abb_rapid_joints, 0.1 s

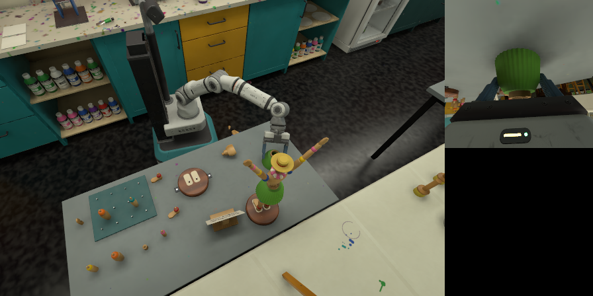R joints 55 43 47 -36 68 63, 393 -688 764, -23 -62 -75, 94 -35 1, 85. Torso joints 55. Base. Camera 7 -1187 1662, 15 55 -82, 97 -24 1
MoveAbsJ [55.0,42.8,47.2,-36.2,67.7,63.3], vmax, fine, tool0;
g_MoveTo 84.7;
Set_torso [54.8];
Set_base [0.0,0.0,0.0];

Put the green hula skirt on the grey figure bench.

MoveAbsJ [55.1,42.9,47.2,-35.9,67.6,63.3], vmax, fine, tool0;
g_MoveTo 109.7;
